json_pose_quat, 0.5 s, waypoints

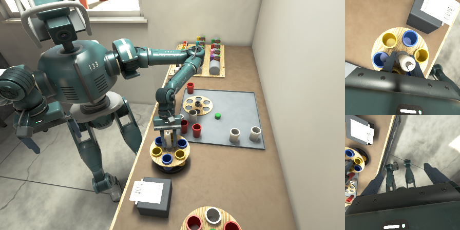R 398 -123 333, 0 0 -100, 0 -100 0, 110. L 423 227 119, 38 -19 -90, -43 -90 0, 37. Base. Camera 905 37 777, -66 30 -69, 46 88 -6
{"right": {"position": [0.398, -0.123, 0.333], "rotation": [0.000, -1.000, 0.000, 0.000], "gripper": 0.110}, "left": {"position": [0.423, 0.227, 0.119], "rotation": [0.051, 0.951, -0.216, 0.214], "gripper": 0.037}, "base": [0.000, 0.000, 0.000]}

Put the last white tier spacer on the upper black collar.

{"left": {"position": [0.423, 0.227, 0.122], "rotation": [0.051, 0.951, -0.216, 0.213], "gripper": 0.049}}
